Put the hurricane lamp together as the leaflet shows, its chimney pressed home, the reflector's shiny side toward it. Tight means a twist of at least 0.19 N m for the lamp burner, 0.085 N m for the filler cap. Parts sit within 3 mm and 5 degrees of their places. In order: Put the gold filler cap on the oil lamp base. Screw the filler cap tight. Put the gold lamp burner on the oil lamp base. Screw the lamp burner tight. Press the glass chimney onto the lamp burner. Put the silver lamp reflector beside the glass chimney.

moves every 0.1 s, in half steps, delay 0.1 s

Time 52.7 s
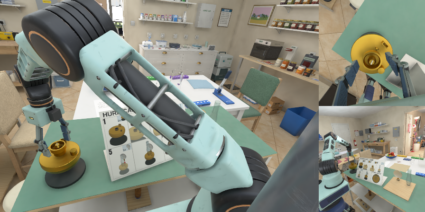C531 R409620361501600499529500596080e471515311

R500500500500454500500
R500500500500424500500
R500500500500404500500
R500500500498394500500
R500500500498390500500
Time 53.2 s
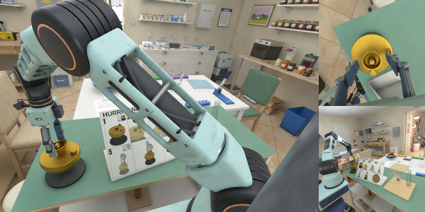C531 R409620361501600500468500595080e472514313

R500500502500390500500
R500500500500392500500
R500500498498392500500
R502500500498392500500
R502500502498392500500
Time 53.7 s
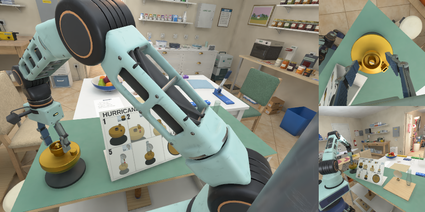C531 R409620361501600500401501512080e477512321

R500500500498392500500
R498500500498392500500
R500500500498392500500
R500500500498392500500
R500502500498392500500
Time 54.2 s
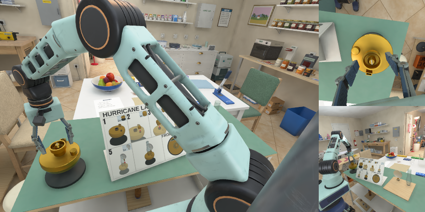C531 R409620361501600500438500422080e480512328

R500502500500392500500
R502500500500392502500
R500498500498392500500
R500500502498392500500
R498502500498392500500
